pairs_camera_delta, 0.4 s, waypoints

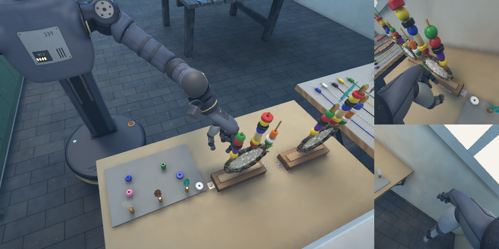R -519 71 354, -2 63 77, 41 71 -57, 96, tips 15 -12 123, 21 106 124, 4 106 125, -13 107 122, -28 104 102. L 106 74 607, -6 81 58, -98 -16 11, 18, tips 15 -24 124, 15 -70 126, 6 -43 74, -10 -40 66, -22 -40 59. Base. Camera 1362, 2 -63 -77

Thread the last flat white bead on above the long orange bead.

R: position x=+0 y=+0 z=+0 thumb thumb_x=+0 thumb_y=+0 thumb_z=+0 | L: position x=-61 y=+93 z=+2 rotation rx=+2.9 ry=+1.8 rz=+1.6 grip=-1 thumb thumb_x=+0 thumb_y=+0 thumb_z=+0 index index_x=+0 index_y=+1 index_z=+0 middle middle_x=+0 middle_y=+0 middle_z=+0 ring ring_x=+0 ring_y=+0 ring_z=+0 little little_x=+1 little_y=+1 little_z=+1 | base forward=+0 left=+0 turn_left=+0.0
